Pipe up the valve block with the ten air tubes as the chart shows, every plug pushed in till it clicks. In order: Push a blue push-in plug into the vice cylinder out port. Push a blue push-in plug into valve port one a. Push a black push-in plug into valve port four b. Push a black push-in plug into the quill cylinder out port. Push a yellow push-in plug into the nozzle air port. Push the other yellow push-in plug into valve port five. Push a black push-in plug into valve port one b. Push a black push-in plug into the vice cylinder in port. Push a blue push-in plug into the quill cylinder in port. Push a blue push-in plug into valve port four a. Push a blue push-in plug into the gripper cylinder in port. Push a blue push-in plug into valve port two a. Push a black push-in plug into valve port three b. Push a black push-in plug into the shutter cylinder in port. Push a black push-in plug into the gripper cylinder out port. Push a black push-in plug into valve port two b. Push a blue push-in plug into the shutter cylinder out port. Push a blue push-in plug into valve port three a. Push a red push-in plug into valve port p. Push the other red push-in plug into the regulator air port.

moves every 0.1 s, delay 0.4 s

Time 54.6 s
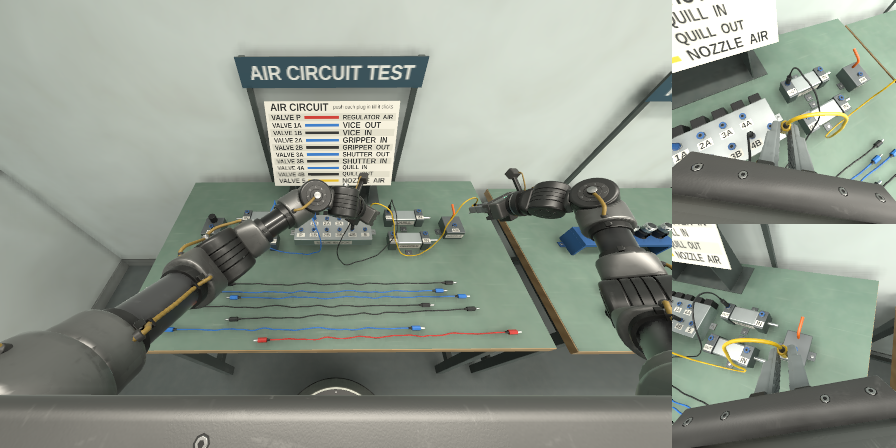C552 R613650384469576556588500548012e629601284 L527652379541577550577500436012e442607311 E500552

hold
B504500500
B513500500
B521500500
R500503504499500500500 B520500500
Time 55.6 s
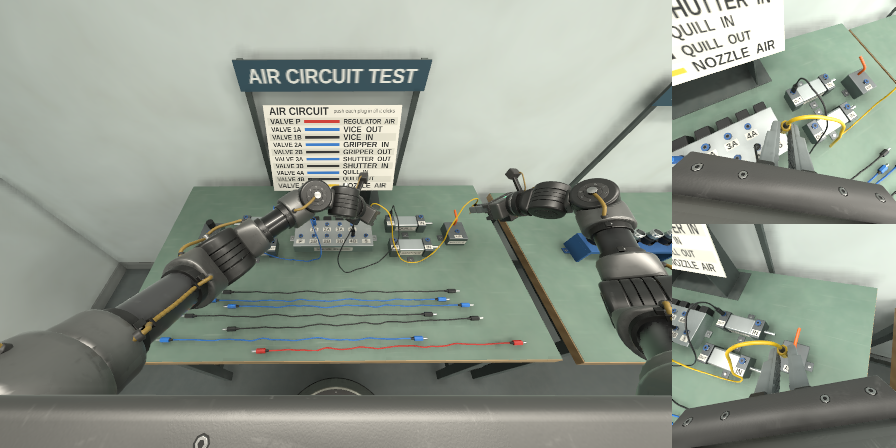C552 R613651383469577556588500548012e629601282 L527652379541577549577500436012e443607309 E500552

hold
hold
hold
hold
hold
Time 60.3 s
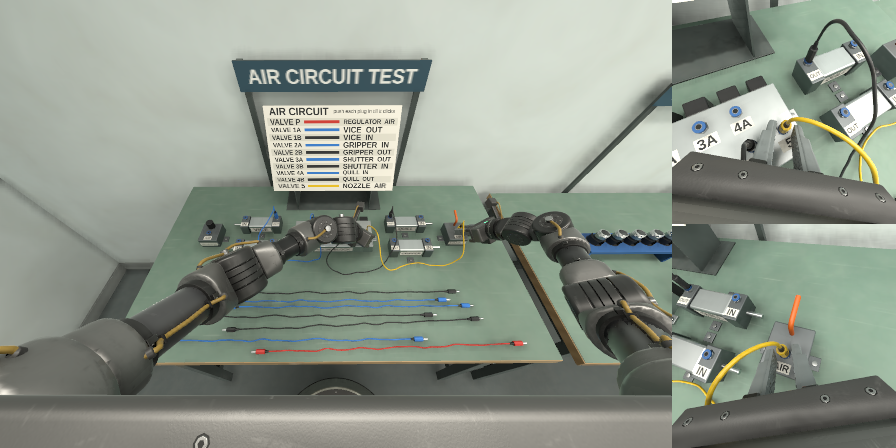C552 R613678383469577556588500548022e620608287 L527680379541577550577500437022e449614305 E500552

R514449473 L480449476
R510462481 L486462484e483499500
R505480491 L493480494
L498493500
hold
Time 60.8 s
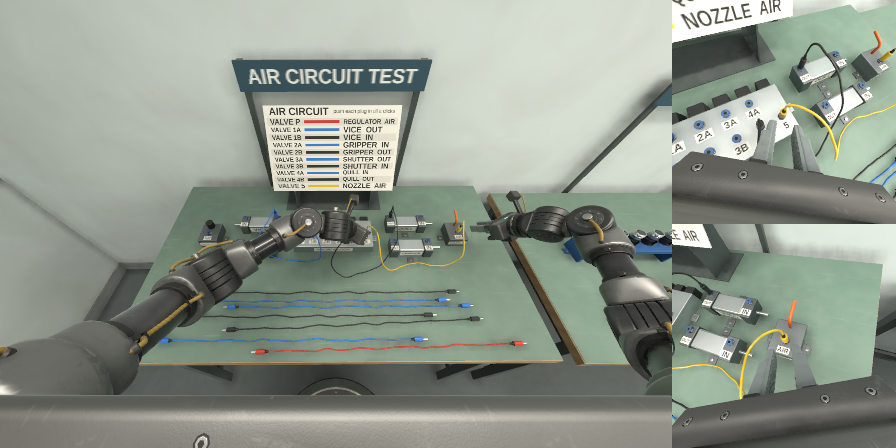C551 R618660374470577556588499548022e631606275 L520662371541577550577500437022e435616305 E500552

hold
hold
hold
hold
L500500499
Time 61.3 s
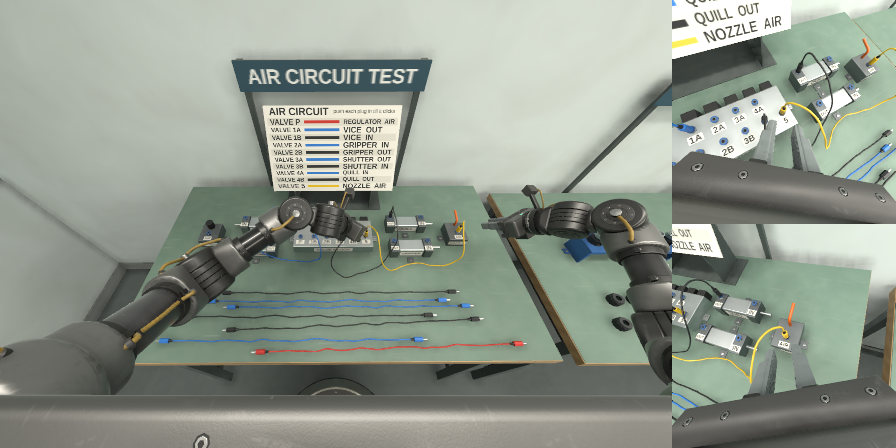C552 R620653370469577556588500548022e636603270 L517655368541577550577500437022e431615305 E500552

hold
hold
hold
B496500500
B484500500
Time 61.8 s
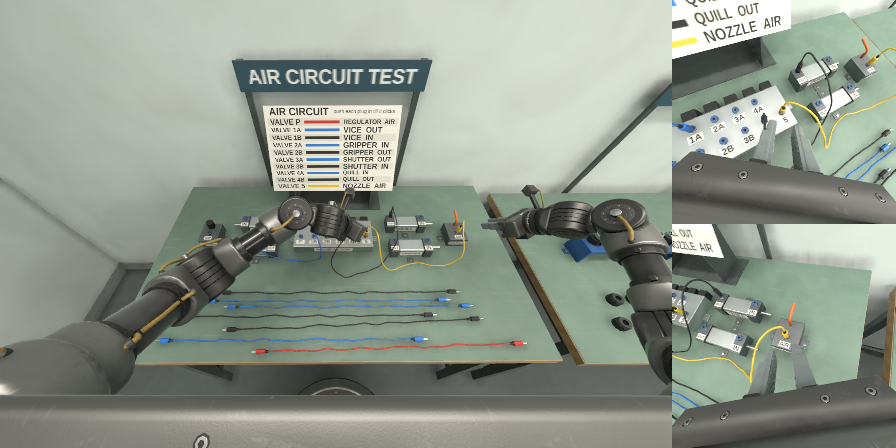C552 R620653370469577556588500548022e636603271 L517655367541577550577500437022e431615305 E500552

B469500500
B456500500
L500495492 B451500500
B453500500
B463500500
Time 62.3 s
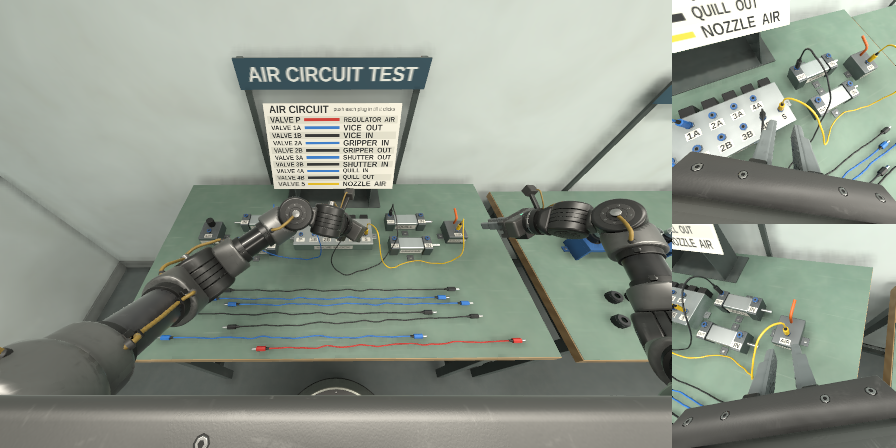C552 R620654369469577555588500548022e636603268 L517656366541577549577499437022e431615302 E500552

B478500501
hold
hold
hold
hold
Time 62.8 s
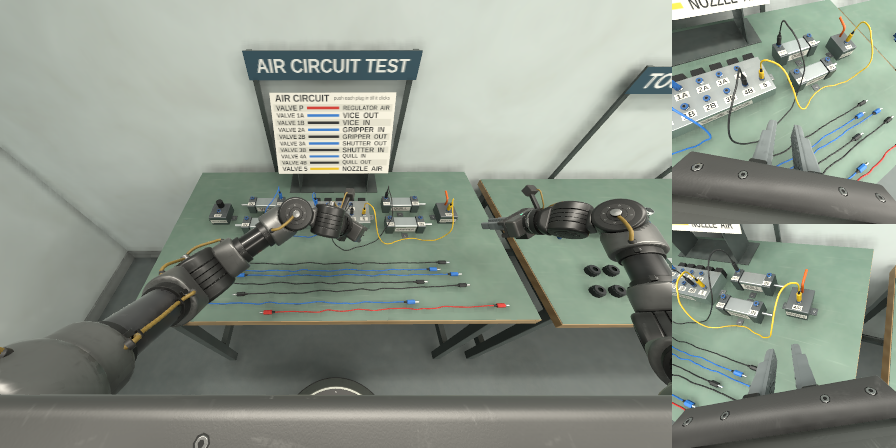C551 R620652371469576557588499548022e636603275 L517654369541576550577500437022e431616309 E500552

hold
hold
R500500501
hold
hold
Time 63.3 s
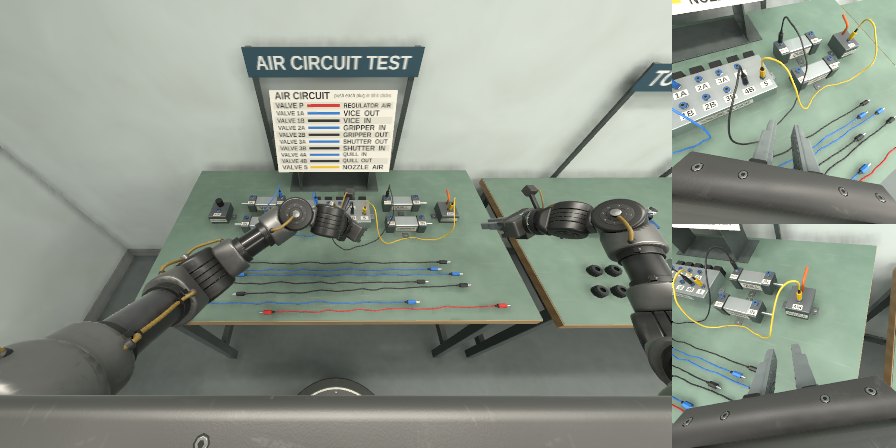C552 R620653370469577556588500548022e636603271 L517655367541577549577500437022e431616305 E500552

hold
hold
R498503499500498496500 L493503497504499504500
R495509499499496492500 L484508497508499510500
R491517499499492484500 L467516495512498520500
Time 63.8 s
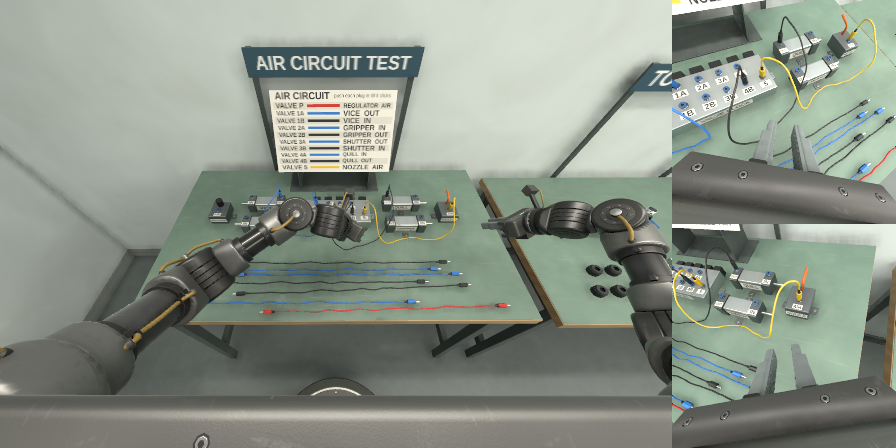C552 R620653370469577556588500548022e636603270 L517655367541577549577500437022e431615305 E500552

R487524498498489476500 L452520494514497528500
R484529496496486469500 L438525493511496534500
R483531495494486466500 L430527495506496536500
R483533495492486464500 L426527498498496536500
R484531495491487464500 L425526501490497534500
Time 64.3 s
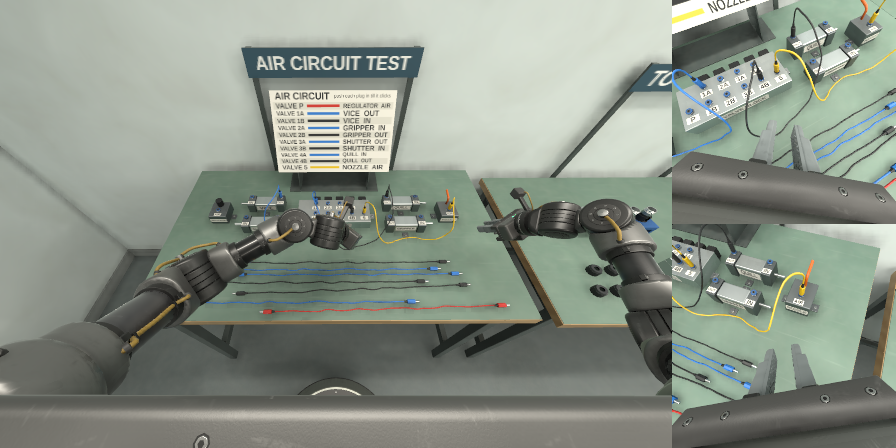C552 R617659370480583552580483557022e634604272 L505660365520576562575528441022e424615304 E500552

R483529494488487464500 L425525501482499532500
R482526492486489465500 L424524500476500531500
R481523491484490466500 L425522498471502530500
R480519491482491468500 L429520495468505527500e517497506
R478516490479491471500 L432518492466508525500
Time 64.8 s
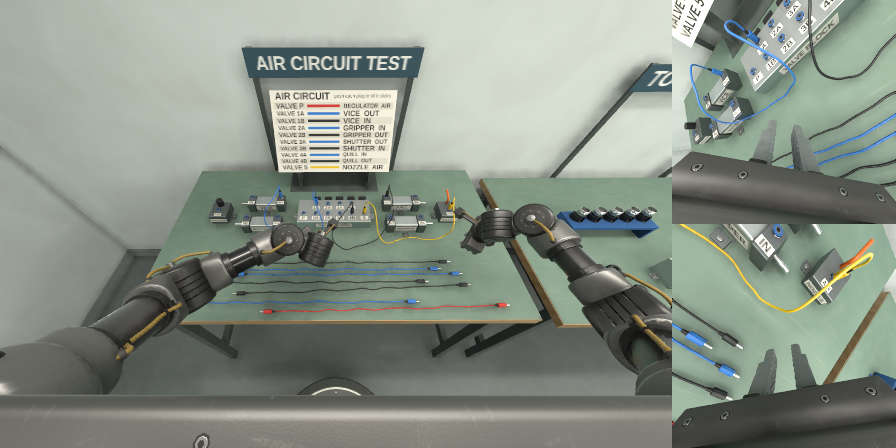C552 R609674367518589541548455576022e627608280 L473672365476577559552562441022e421618301 E500552

R475513489477491474500 L436516489465509524500
R474508488476492477500 L442513486466511522500
R474505488475493480500 L450510483468512519500
R479503489479495486500 L462506484475510514500
R485501492485497491500 L476504488483506510500
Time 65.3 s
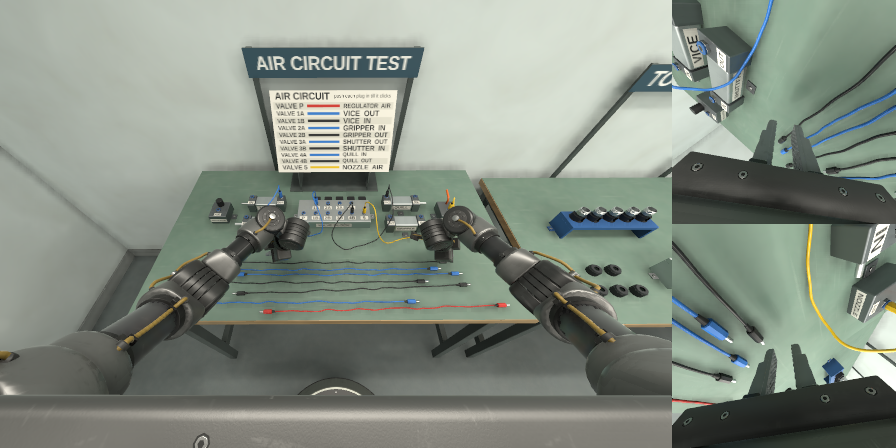C552 R599684363559578522509466594022e603613296 L437682363441577522518540410022e427620300 E500552

R493501495492499496500 L489501493491503505500
R498500498 L498500497
hold
hold
hold
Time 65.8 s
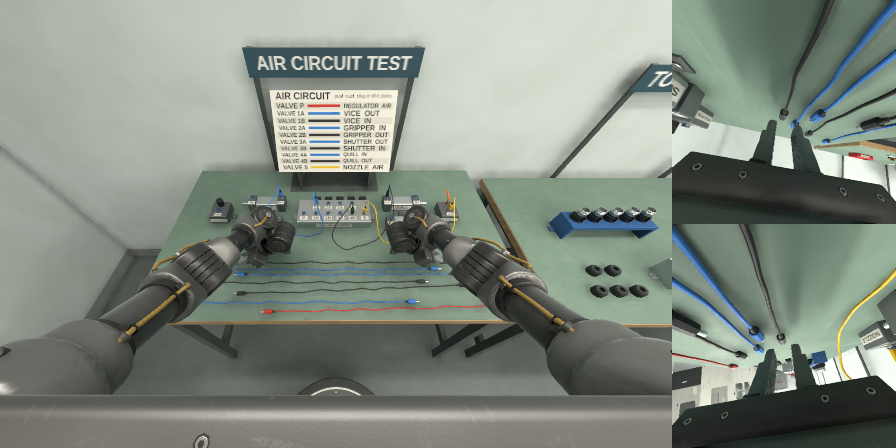C552 R589686358577564505494500600022e575612307 L417686356423564502497500400022e430613307 E500552

hold
R512505501500503500500 L488506503501499500500
R523511501501505500500 L478510505501498500500
R522516501501504500500 L480511504500498500500
R511517501 L491510502500499499500
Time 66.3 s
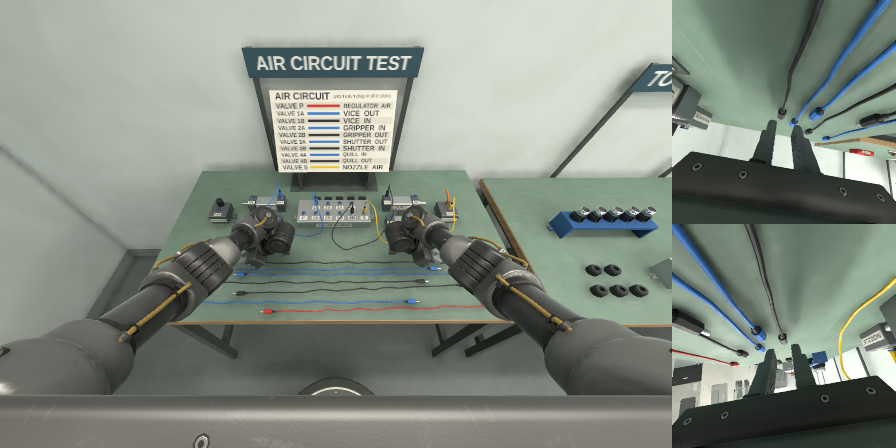C552 R589686358577564504494500600022e574612307 L417686356423564502497500400022e430613307 E500552

R503512501 L496510500
R501505500500500501478 L497509500
R500502500 L499507500
L500504500
hold
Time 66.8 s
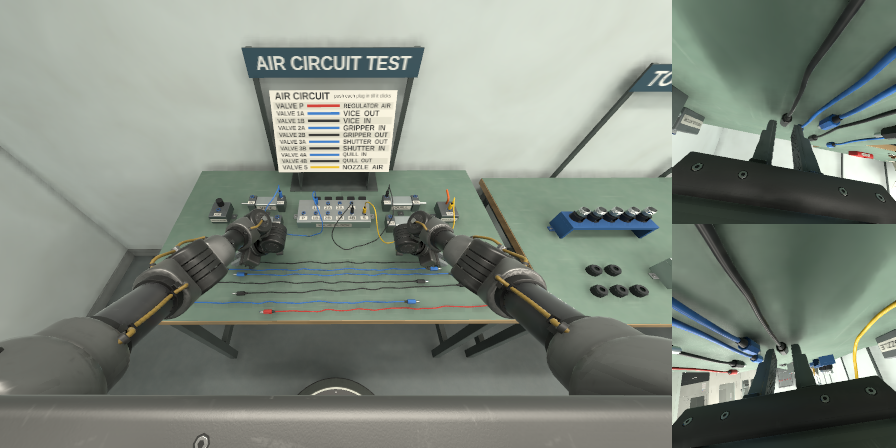C552 R597692358577564500500500600022e575611308 L410690358423564500500500400022e427612308 E500552

hold
L500501500500500500478
hold
hold
hold
R500502500500500500500
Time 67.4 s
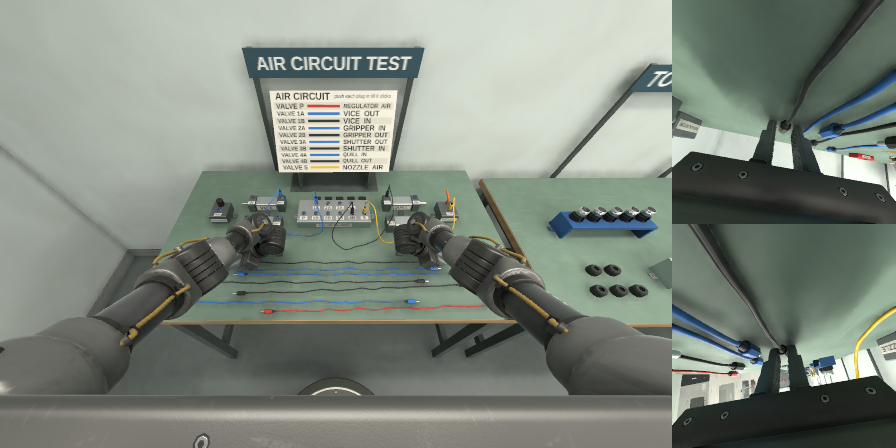C551 R597693359577564500500500600012e575611308 L409693358424564501500500400022e428612308 E500552

hold
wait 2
R499497501 L501497502
R497491503501501501500 L501490504501499499500
R491478511505503502500 L499478511504497498500
R484467519510506505500 L495467520507495496500
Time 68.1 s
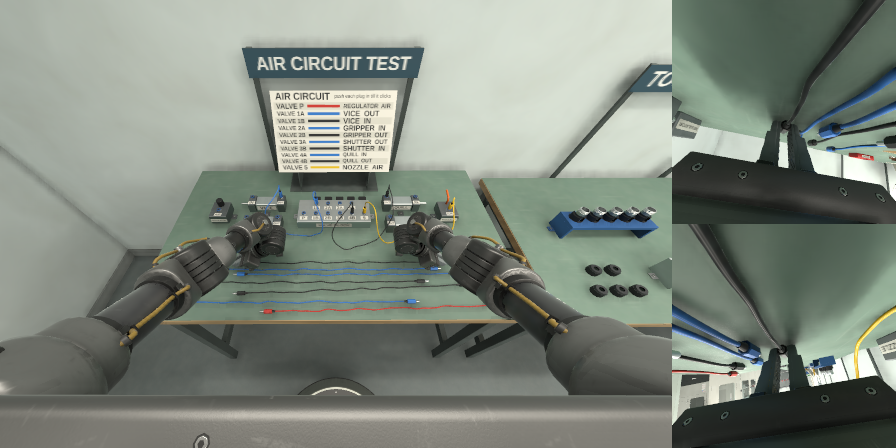C551 R597693359577564501499500600012e575612308 L409693358423564500500500400012e428612308 E500552

R475460530517510508500 L490460532512491492500
R467459537522513511500 L486458541516488488500
R457460539526514514500 L486460544519487485500
R451462535528514516500 L488462543520488482500
R444465528529514518500 L491465540521488479500
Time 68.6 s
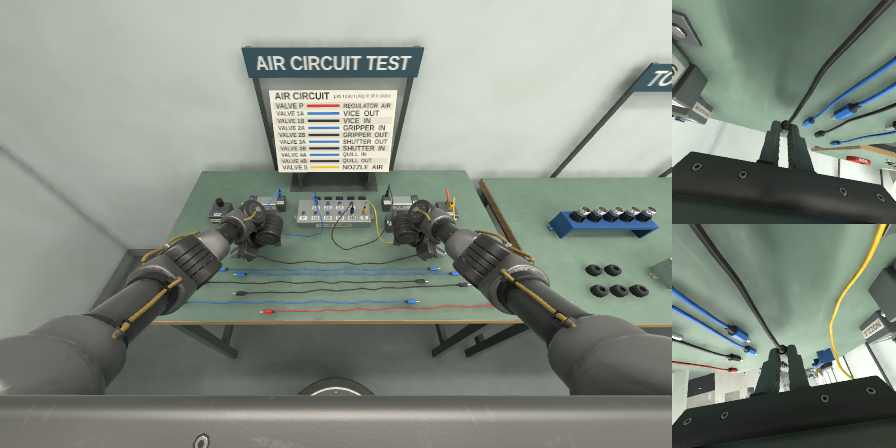C552 R592683364573568503505490599012e576609309 L408683364426568502505507400012e424610309 E500552

R437469521529512520500 L494468535522489477500
R432474514528510522500 L498474530521489476500
R429479508526508523500 L501479525520490475500
R426484502524507524500 L504484520518491473500
R424488498521505524500 L506488516516492473500
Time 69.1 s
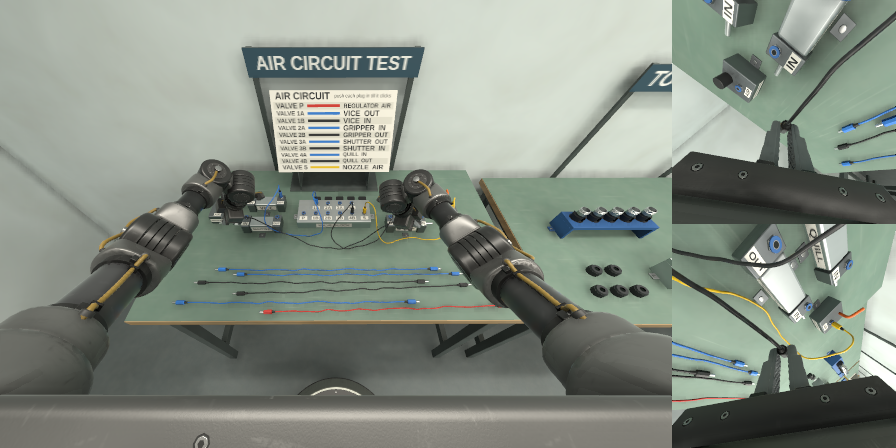C552 R568664381556580522537453580012e573607311 L403664385449585513533533412012e412599314 E500552

R424491494517502525500 L509490512515492473500
R424494492513500527500 L510492509514492473500
R423496491509498529500 L512494506512492472500
R422498491506497530500e491501499 L513495505510491472500
R424499491501496530500e486502498 L513496504508491473500
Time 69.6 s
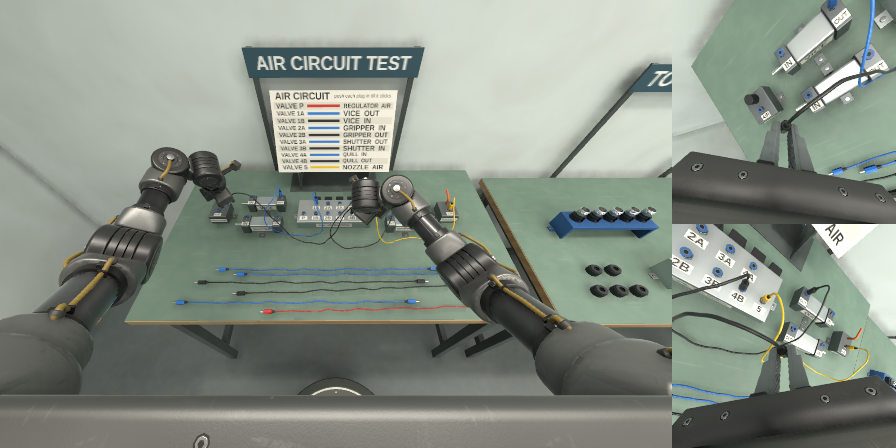C552 R531654384527582551567446551012e568614306 L404654396485592536563537432012e400600309 E500552

R430498493498495530500e482504496 L512496504507491475500
R446498495496496524500 L509497503505493481500
R464499497496497517500 L507498502503495488500
R482501498 L504499501502498494500
R495501499499499503500
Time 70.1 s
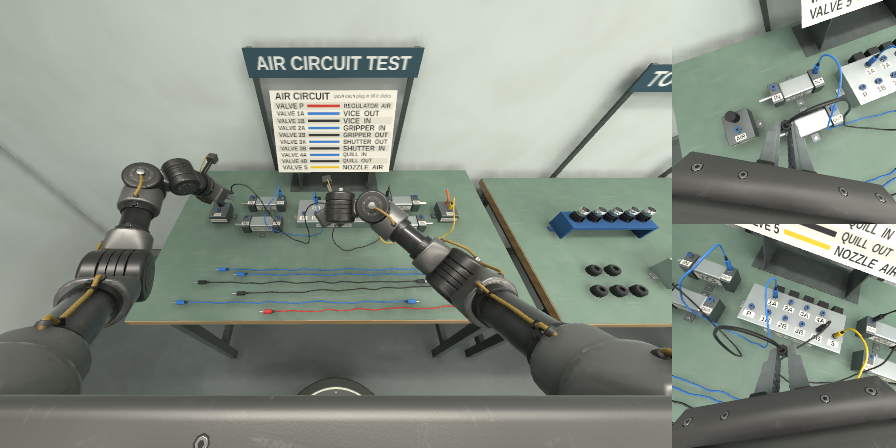C552 R493652380485579559585480548012e563616305 L410651399520583553585512449012e396607302 E500552

R500500499500499501500
R500500500
hold
hold
hold
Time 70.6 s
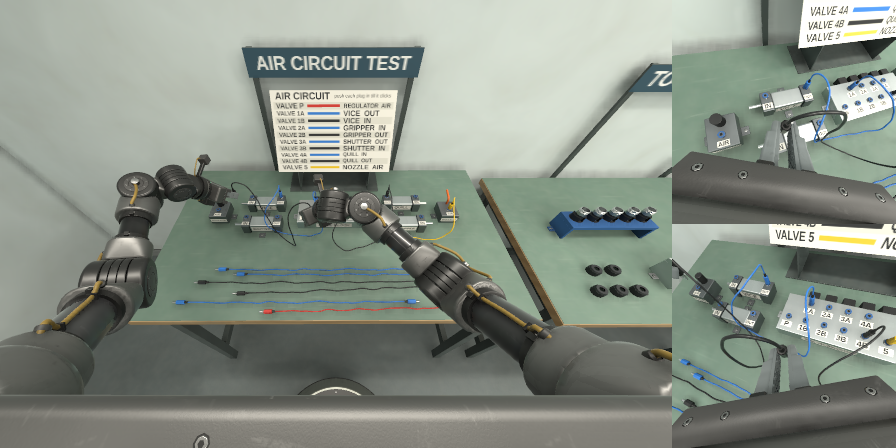C552 R480651379467576555586500552012e557617303 L412650400530576558589500454012e397611299 E500552

B508500500
B522500500
B536500500
L501505506 B546500501
B549500501
B545500500
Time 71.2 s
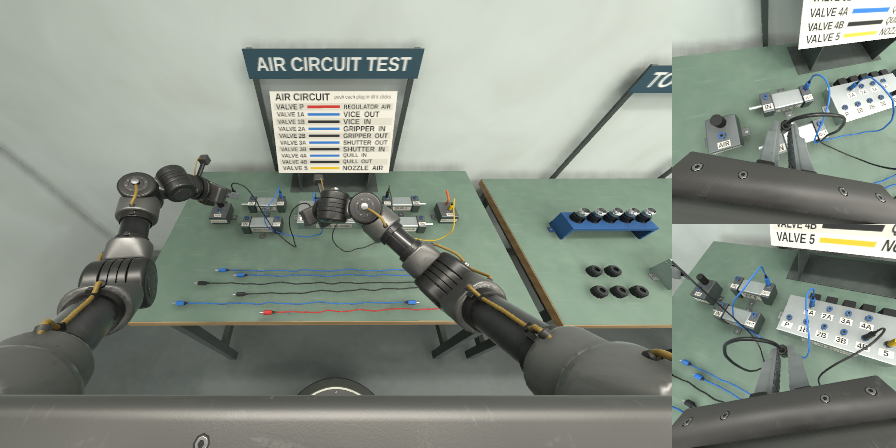C551 R480651380466576556585500552012e557618303 L412650401530576558589501454012e397611300 E500552

R500498497 B534500500
B519500501
hold
hold
hold
